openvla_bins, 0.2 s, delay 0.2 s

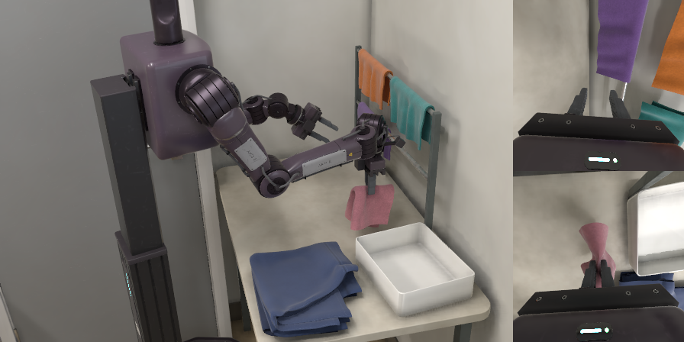R 341 54 1791, 7 88 47, 21 45 -87, 8. L 247 -124 2001, 85 42 31, 51 -78 -35, 42. Base. Camera 1081, -7 -88 -47

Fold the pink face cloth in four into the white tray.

132 132 121 129 127 128 13 128 128 128 128 128 128 96 128 128 128
